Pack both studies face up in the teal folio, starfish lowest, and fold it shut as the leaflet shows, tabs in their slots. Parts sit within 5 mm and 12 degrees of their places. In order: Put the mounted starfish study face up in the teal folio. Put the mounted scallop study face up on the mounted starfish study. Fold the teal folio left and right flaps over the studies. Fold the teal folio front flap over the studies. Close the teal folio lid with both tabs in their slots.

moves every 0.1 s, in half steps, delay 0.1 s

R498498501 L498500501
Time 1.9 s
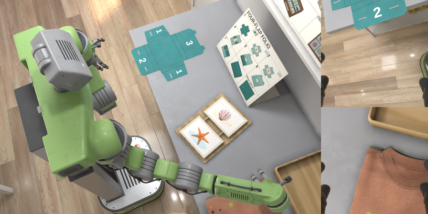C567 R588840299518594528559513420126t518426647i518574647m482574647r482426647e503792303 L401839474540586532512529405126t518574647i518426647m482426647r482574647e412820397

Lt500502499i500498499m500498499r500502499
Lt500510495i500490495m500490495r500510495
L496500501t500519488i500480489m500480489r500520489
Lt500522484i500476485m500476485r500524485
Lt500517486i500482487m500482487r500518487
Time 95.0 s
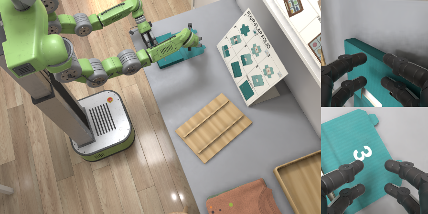C567 R524870507521585549597487481026t519479647i518521646m482521647r482479646e441813443 L465876509533569436471573562020t518518646i518482647m482482646r482517647e373832519

R538512513520570494500
R538512513520570494500
R537512516520570494500 Lr500525502
R536514514518568495500
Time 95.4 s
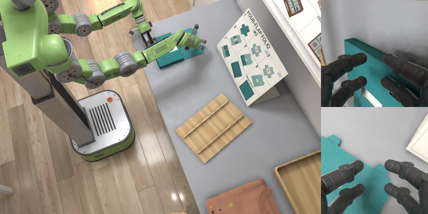C567 R533872509546577543576491435027t519479647i518521646m482521647r482479646e436818445 L465876509533569436471573562020t518518646i518482647m482482646r482517647e373832519

R533510514516562494500
R525506512513548494500 Lr500525503
R516504509507532496500
R508502504503516498500
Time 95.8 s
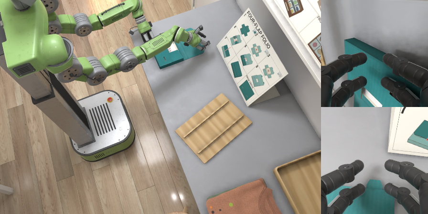C567 R540874511564572528541499409027t519479647i518521646m482521647r482479646e437816451 L465876509533569436471573562020t518518646i518482647m482482646r482517646e373832519

hold
Lr500525503
hold
hold
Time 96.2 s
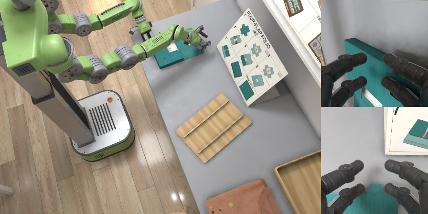C567 R541874511566571525535500406027t519479647i518521646m482521647r482479646e437815453 L465876509534569436471573562020t518518646i518482647m482482646r482518647e373832519

hold
R500502500
R501504502
hold
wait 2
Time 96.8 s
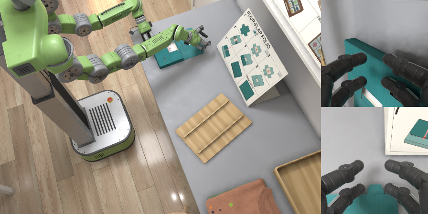C567 R541875511566571525535500406027t519479647i518521646m482521647r482479646e437815453 L465876509534569436471573562020t518518646i518482647m482482646r482518647e373832519

R499506498
R499514498500502500500
R501526497
R499532498
R499532498500502500500
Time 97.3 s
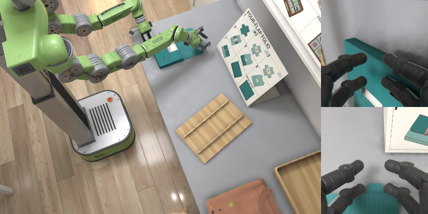C567 R541878511566571524534500406027t519479647i518521646m482521647r482479646e438815453 L465876509534569436471573562020t518518646i518482647m482482646r482518647e373832519

R499526498
R500516500
R499510498
Lr500524503
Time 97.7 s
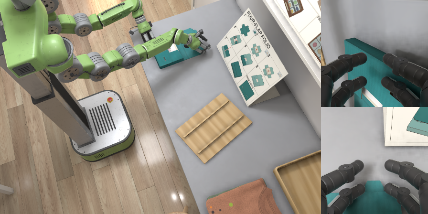C567 R541883511567571524533500406027t519479647i518521646m482521647r482479646e439815454 L465876509534569436471573562020t518518646i518482647m482482646r482518647e373832519

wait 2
R497506499t500505500i500496500m500495500r500505500
Lr500523502
R497508499t500505500i500496500r500505500
Rt500505500i500496500m500495500r500505500
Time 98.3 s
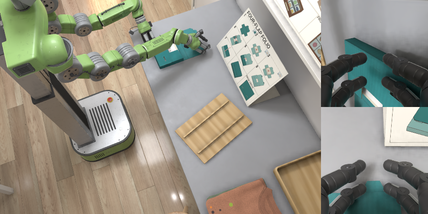C567 R541883511567570524533500406020t519483647i518519646m482520647r482481647e439815454 L465876509534569436471573563020t518518646i518482647m482482646r482518647e373832519

Rt500505500i500496500m500495500r500501500
R497508499t500505500i500496500m500494500r500500499
Ri500496501m500494500r500499500
Ri500496501m500494500 Lr500523502
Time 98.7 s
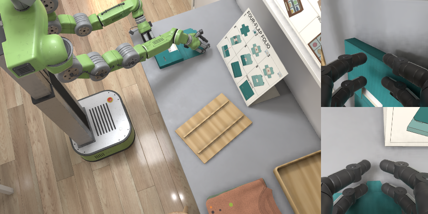C567 R541883511567570524533500406010t519489647i518514646m482517647r482482647e439815454 L465876509534569436471573563020t518518646i518482647m482482646r482518647e373832519

Rt500501500i500499500m500497499r500502500
Rt500505498i500494497m500492497r500508498
Rt500506498i500494497m500491497r500509498
Rr500508497 Lr500523503
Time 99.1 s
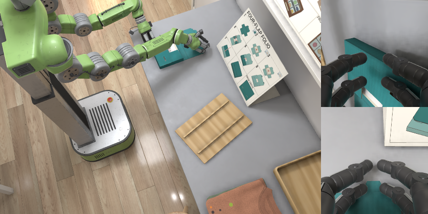C567 R541883511567570524533500406003t519492646i518510646m482514647r482482647e439815454 L465876509534569436471572563020t518518646i518482647m482482646r482518647e373832519

hold
Rt499500500i500499500m500493498r500506498
hold
hold
Rt500502499i500497498m500491497r500508497
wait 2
Rt500501500i500499500m500493498r500506498 Lr500522503
hold
Ri500499500
Rt500502499i500497499m500491497r500508497
R497510499
R494512499
Rt501500500i500499500m500493498r500506498
R494514499
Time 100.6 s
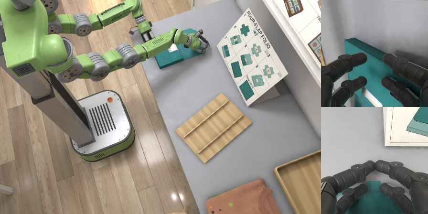C567 R541883511567570524533500406000t518495645i518508645m482514647r482482647e439815454 L465876509534569436471573563020t518518646i518482647m482482646r482518647e373832519

hold
Rt500502499i500497499m500491497r500508498 Lr500521502
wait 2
R496504498500500500500t500501500i500499500m500493498r500506498
R496494498501500497500
R494482499503500493500
R492470498506500487500t500496501i500501501m500495499r500508500
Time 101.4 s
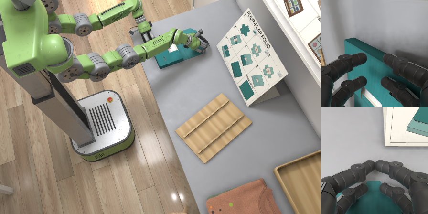C567 R541882511568570524533500406000t519494646i518508646m482514647r482482647e438817454 L465876509533569436471572562020t518518646i518482647m482482646r482517646e373832519

R488460496507500481500m500494499r500509500
R484454494507500478500m500492499r500511499
R477448491509500474500m500491498r500512497 Lr500523503
R471444488510500472500m500490497r500513496
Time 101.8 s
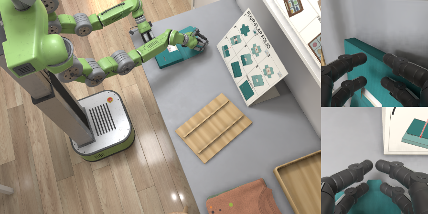C567 R539875510575560527533500406003t519491647i518509647m482515649r482484649e430824449 L465876509533569436471573562020t518518646i518482647m482482646r482517646e373832519

R461442485510500472500m500489496r500514495
R456444484510500472500m500488495r500515494
R453452483510500472500m500487495r500516494
R453460483508500473500m500486494r500517493
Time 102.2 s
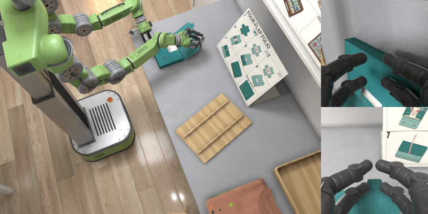C567 R532862508585543531534500406003t519490647i518509647m482515649r482484649e417833442 L465876509533569436471573562020t518518646i518482647m482482646r482517646e373832519

R456468484508500476500m500485493r500518492
R461476485507500481500m500484493r500519491 Lr500523503
R474488491504500488500m500483492
R492498496m500482492r500520490 Lr500524503
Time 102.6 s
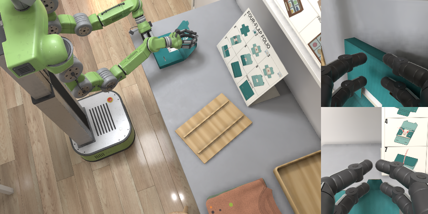C567 R523854505591526533534500406003t519490647i518509647m482515649r482485649e407839435 L464876509533569436471573562020t518518646i518482647m482482646r482517647e373832519

R515512504497502507500m500481491r500521489
R533522509494502516500m500480491r500522489
R543534514491500523500m500479490r500524488 Lr500523503
R547542517491500526500m500478490r500525488
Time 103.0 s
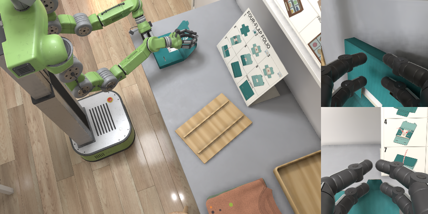C567 R525856505590528532533500406003t519490647i518509647m482515648r482484649e409838437 L465876509534569436471572563020t518518646i518482647m482482646r482518647e373832519

R540542514491500526500m500477489r500526487
R531536511493500522500m500476488r500527486
R518520505496498512500m500475488
R507508503m500474487r500528485
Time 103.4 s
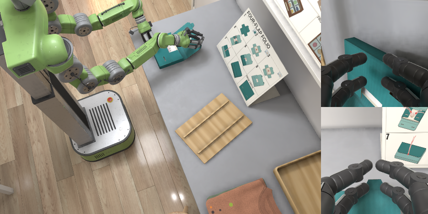C567 R534864508585545530533500406003t519490647i518509647m482515648r482484649e419832443 L465876509534569436471572563020t518518646i518482647m482482646r482518647e373832519

R500500500m500473487r500530484
Rm500472486r500530483
R500500500498500501500t500497500i500503500m500474486r500528483
Rt500492500i500509500m500480487r500523484
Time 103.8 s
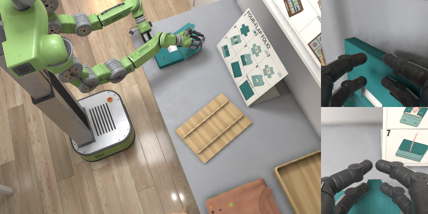C567 R534865508583546530534500406003t519490647i518510647m482515648r482484649e421831444 L465876509534569436471572563020t518518646i518482647m482482646r482518647e373832519

R501502502499500503500t500487500i500514500m500486488r500517486
R503506501t500485500i500516500m500492490r500511489
R503510501499500503500i500511500m500494492r500508491
R503512501498500504500m500495495r500507494
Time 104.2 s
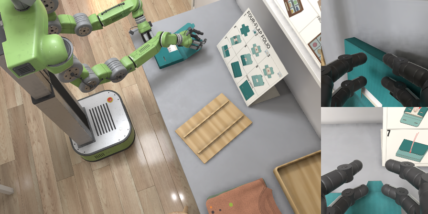C567 R535865509583547529533500406034t519475647i518524647m482517643r482483643e421830444 L465876509534569436471572563020t518518646i518482647m482482646r482518647e373832519

R503512501497500507500m500496497r500505496
R506506501m500507504r500492504
R507506500501500504500m500513507r500485508
R504498499m500513506r500486507
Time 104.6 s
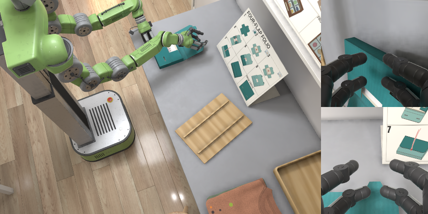C567 R536868509582550529533500406040t519472647i518528647m482517642r482484642e423829445 L465876509534569436471572563020t518518646i518482647m482482646r482518647e373832519

R504482495503500505500
R506478477514500510500r500496501
R508482458524500515500
R506500458533498517500
